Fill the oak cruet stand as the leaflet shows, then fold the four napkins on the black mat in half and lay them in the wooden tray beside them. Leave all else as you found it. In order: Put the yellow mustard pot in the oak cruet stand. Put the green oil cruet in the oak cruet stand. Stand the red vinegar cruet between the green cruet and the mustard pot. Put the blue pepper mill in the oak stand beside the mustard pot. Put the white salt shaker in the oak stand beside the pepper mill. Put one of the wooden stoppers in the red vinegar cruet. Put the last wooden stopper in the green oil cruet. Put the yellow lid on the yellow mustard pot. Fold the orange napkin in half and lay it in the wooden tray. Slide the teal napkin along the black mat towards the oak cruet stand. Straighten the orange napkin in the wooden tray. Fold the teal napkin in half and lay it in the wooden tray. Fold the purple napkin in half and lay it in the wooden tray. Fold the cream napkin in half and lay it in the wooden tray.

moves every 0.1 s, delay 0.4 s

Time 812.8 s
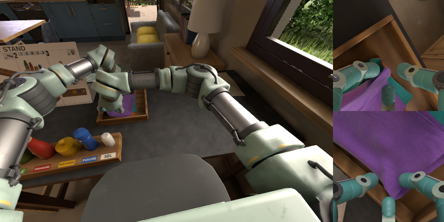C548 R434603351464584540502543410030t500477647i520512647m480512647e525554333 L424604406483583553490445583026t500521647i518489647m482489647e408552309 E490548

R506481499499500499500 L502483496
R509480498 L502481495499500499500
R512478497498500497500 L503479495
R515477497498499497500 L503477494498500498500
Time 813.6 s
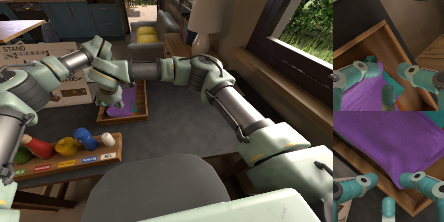C548 R437593350465585539503542409030t500477647i520512647m480512647e528546333 L424595405483584552490446584026t500521647i518489647m482489647e407546308 E490548

R515479497497499496500 L504479493498500498500
R512484497 L503484495
R509488498 L503488496
R506493498499500499500 L502493497500500499500
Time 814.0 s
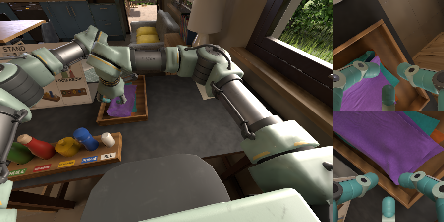C548 R442586350469588535505539408030t500477647i520512647m480512647e531539333 L425587403486585550488448585026t500521647i518489647m482489647e406541308 E490548

hold
R501498499500500499500
R501498499
hold
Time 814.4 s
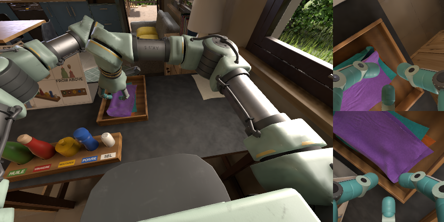C548 R446581349471590533507537407030t500477647i520512647m480512647e533536333 L426583401487586549487449585026t500521647i518489647m482489647e406538307 E490548

hold
R506499501t500492500i507504500m493504500
R513499504500501500500t500484500i514508500m486508500
R525500509500502499500t500477500i521512500m479512500
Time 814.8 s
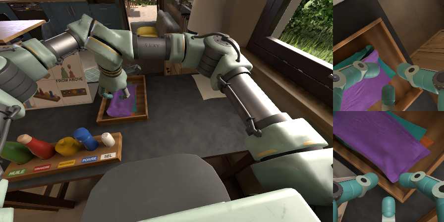C548 R446581349472590533508536407030t500477647i520512647m480512647e532535333 L426582401488586549487449585026t500521647i518489647m482489647e406538307 E490548

R537500513500503498500t500474500i524513500m476514500
R549500517501504497500t500474499i524513499m476514499
R557501520501504496500
R561501522501505495500i509506499m491505499
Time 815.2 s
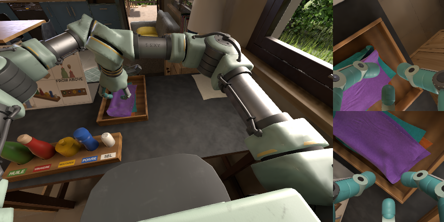C548 R448581350472590533507536407049t500466647i528516647m472516647e535535334 L426582401488586549487449585026t500521647i518489647m482489647e406538307 E490548

R563501522501505495500
R563501522501505496500i501501500
R563501522501505496500
R563501523501505496500
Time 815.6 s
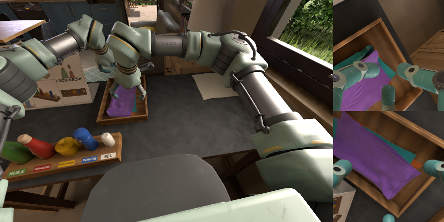C548 R463582356477591535504537407107t500438647i553530646m447531647e549534335 L426582401488586549487449585026t500521647i518489647m482489647e406538307 E490548

R562501523501505495500
R562502524501506495500
R561504525501507496500
R560505527501508496500
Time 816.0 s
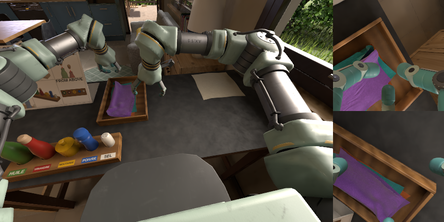C548 R484582364483591537501538407110t500436646i554532646m446531646e565534334 L426582401488586549487449585026t500521647i518489647m482489647e406538307 E490548

R559506529500510497500
R558508530500511496500
R557509531500512497500
R557510531500512497500
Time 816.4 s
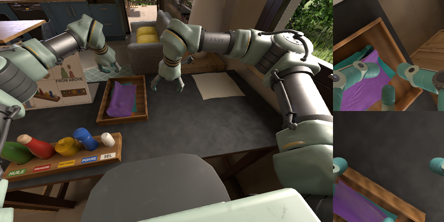C548 R503583372490591539497539408110t500436646i554532646m446531646e579534331 L426582401488586549487449585026t500521647i518489647m482489647e405538307 E490548

R557509532500512497500
R557509532500512497500
R557510532501513496500
R556510532502513496500
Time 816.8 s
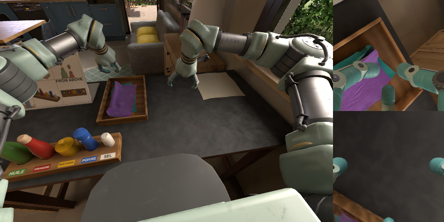C548 R522586382497592540487539409110t500436646i554532646m446531646e588536328 L426582401488586549487449585026t500521647i518489647m482489647e405538307 E490548

R556509532502513497500
R556509532502512497500
R556509531502512497500
R556510531503512497500
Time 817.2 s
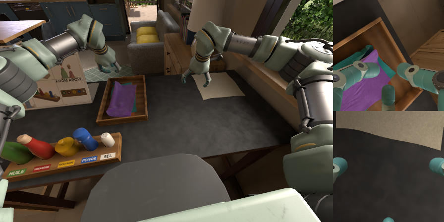C548 R541590393506592539476540411110t500436646i554532646m446531646e593538326 L426582401488586549487449585026t500521647i518489647m482489647e405538307 E490548

R555510531503512497500
R553510530503512497500
R548511527503511497500
R538513520503509497500
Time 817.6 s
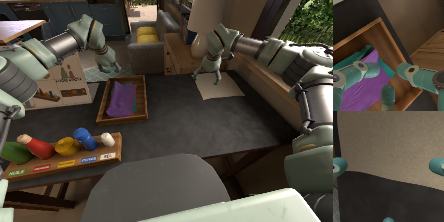C548 R559594404514591539465542416110t500436646i554532646m446531646e595541325 L426582401488586549487449585026t500521647i518489647m482489647e405538307 E490548

R527515514
R515518507
R507520503501502499500
R502521500
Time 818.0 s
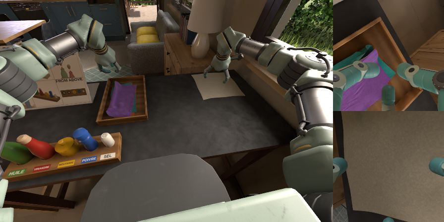C548 R576598414522589539456545422110t500436646i554532646m446531646e593544327 L426582401488586549487449585026t500521647i518489647m482489647e405538307 E490548

R500519499
R499515499
R499511498
R499507498
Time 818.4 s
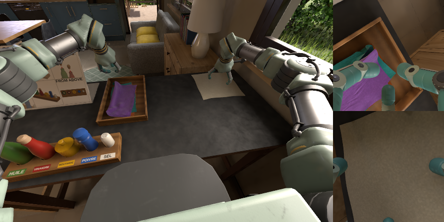C548 R582604417525588540454547425110t500436646i554532646m446531646e592549327 L426582401488586549487449585026t500521647i518489647m482489647e405538307 E490548

R499505498
R499504498
R499503499
hold
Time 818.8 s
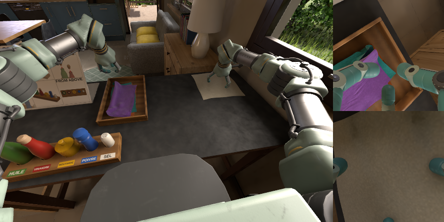C548 R582609417525588540453547425110t500436646i554532646m446531646e592551327 L426582401488586549487449585026t500521647i518489647m482489647e405538307 E490548

R500502499
hold
Rm498502501
Ri500501501
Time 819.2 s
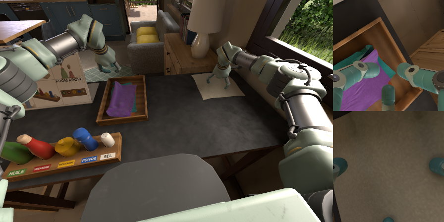C548 R582611417525588540453547425110t500436646i555531646m446531646e592552328 L426582401488586549487449585026t500521647i518489647m482489647e405538307 E490548

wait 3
R498503497
R496503495i500502500m497503499
R491503490
R486502486m496504499
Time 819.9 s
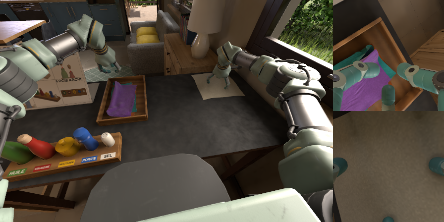C548 R582611418525588540453547425110t500436646i555531647m446531647e592552328 L426582401488586549487449585026t500521647i518489647m482489647e405538307 E490548

R481502481m496506499
R478501479i499506499m496507499
R477501477
R476502477i499507500m497507500
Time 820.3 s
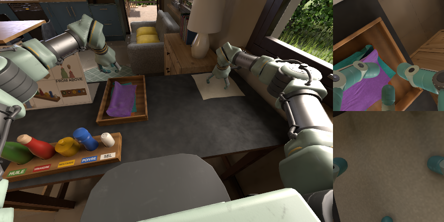C548 R580611416525588540453547425109t500436646i555528647m446528647e593552327 L426582401488586549487449585026t500521647i518489647m482489647e405538307 E490548

R476502476m498507500
R476502476i500506500
R476502476m499507500
R476502476i499507499
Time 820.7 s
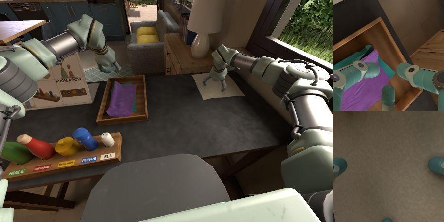C548 R573611410525588540453548425111t500436646i555530646m444530646e595551326 L426582401488586549487449585026t500521647i518489647m482489647e405538307 E490548

R475502476m500507499
R475503476m500507499
R475503476
R476503476i500505500
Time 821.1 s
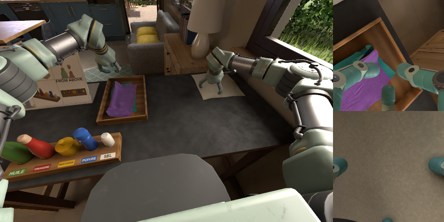C548 R566611403525588541454548425111t500436646i555531647m444531647e596550325 L426582401488586549487449585026t500521647i518489647m482489647e405538307 E490548

R478503477
R480502480
R484503484
R488503488
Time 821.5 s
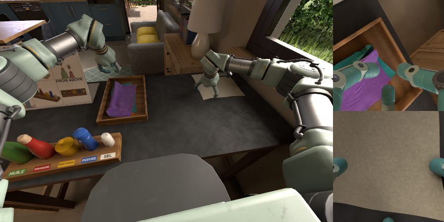C548 R558611396525588541453548425110t500436646i554532646m445532647e596549325 L426582401488586549487449585026t500521647i518489647m482489647e405538307 E490548

hold
R496502494
hold
Ri500505500
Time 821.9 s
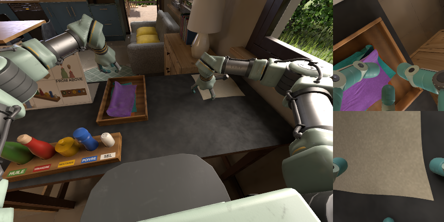C548 R553611392525588540453548425111t500436646i555532646m446532647e595548326 L426582401488586549487449585026t500521647i518489647m482489647e405538307 E490548

hold
Ri500505501
R499502497499499500500t500492500i508510500m490511499
R500500498498498500500t500486500i517515498m481516497
R501497499497496499500t500486501i522518496m477518495
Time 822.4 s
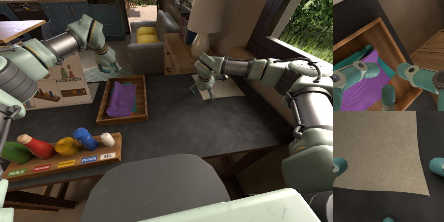C548 R553611391525588540453547425111t500436646i555532647m446532646e595548326 L426582401488586549487449585026t500521647i518489647m482489647e405538307 E490548

R504494499495494499500i521517494m479516494
R506491501493491498500t500494500i513509494m487510494
R509486503492488498500i499496501m497501499
R511485504491486499500i494492504m506492504
R512488505490486500500i493492504m508491505
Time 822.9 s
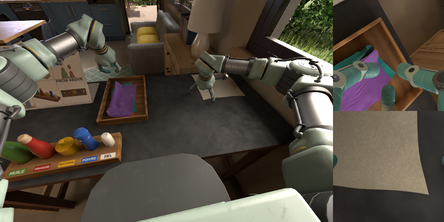C548 R553610391524589538456545422142t500421647i575548644m424547644e595548326 L426582401488586549487449585026t500521647i518489647m482489647e405538307 E490548

R513492506490486500500m507493504
R513496507490486500500
R513498508491485500500m502498501
R513499508491485500500
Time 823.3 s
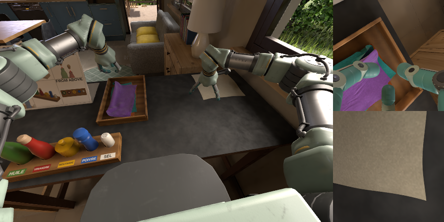C548 R556606392520592533468538413142t500418647i573543646m425545645e596544325 L426582401488586549487449585026t500521647i518489647m482489647e405538307 E490548

R514499507491485501500
R514499507491485501500
R514499507491485501500
R513499508492484502500
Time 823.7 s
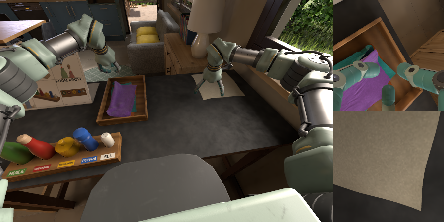C548 R560606394516596525483527405142t500418647i571541647m428541646e596544325 L426582401488586549487449585026t500521647i518489647m482489647e405538307 E490548

R513499508492484502500
R513499507492484502500
R513500506493485502500
R513501506493486503500
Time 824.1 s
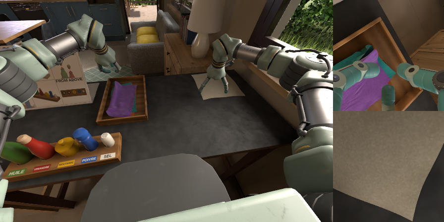C548 R565606397511598517500517401142t500418647i571541647m429541646e594543326 L426582401488586549487449585026t500521647i518489647m482489647e405538307 E490548

R512502505494488503500
R511503505495490502500
R510505504496491502500
R509506503496492501500
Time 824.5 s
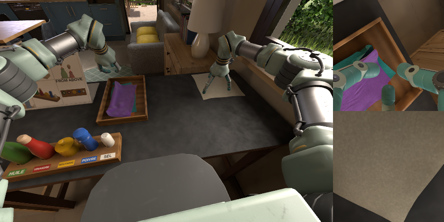C548 R569607400506599510516509402142t500418647i571541647m429541646e591543327 L426582401488586549487449585026t500521647i518489647m482489647e405538307 E490548

R510507503496493501500
R509507502497494501500
R508506502497495501500
R506506501498495501500
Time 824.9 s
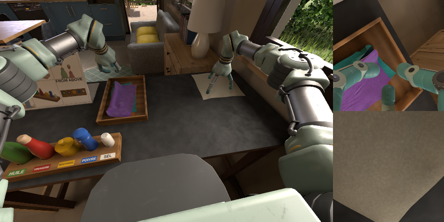C548 R573609401502600505527504404142t500418647i571541647m429541646e587545329 L426582401488586549487449585026t500521647i518489647m482489647e405538307 E490548

R504505499
R502505498
R501504498
R500504498500500500500
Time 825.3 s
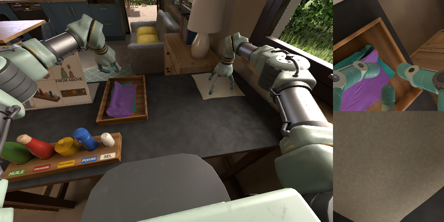C548 R576611403501600501533500406142t500418647i571541647m429541646e582547331 L426582401488586549487449585026t500521647i518489647m482489647e405538307 E490548

R499504497
R499504497
hold
R499501497
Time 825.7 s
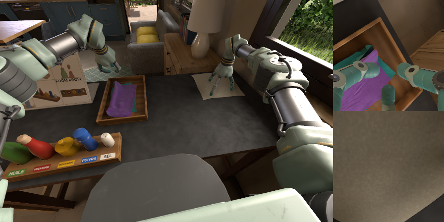C548 R576613403500600500534500406142t500418647i571541647m429541646e580549332 L426582401488586549487449585026t500521647i518489647m482489647e405538307 E490548

hold
R499501497
Rm501500500
hold
